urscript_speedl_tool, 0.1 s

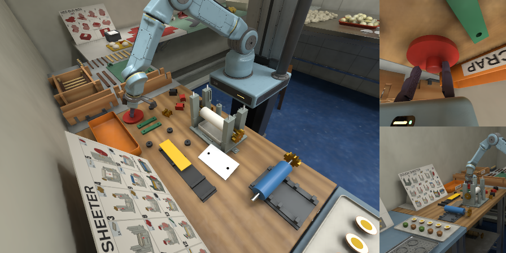R -303 503 612, -34 94 -4, 14 0 -99, 45. Base. Camera 539, -4 70 71, 100 6 0

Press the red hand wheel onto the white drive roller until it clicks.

speedl(in_tool([0.002, -0.006, 0.021, 0.00, 0.00, 0.00]), a=5)
rq_move(239)
set_base([0.000, 0.000, 0.00])
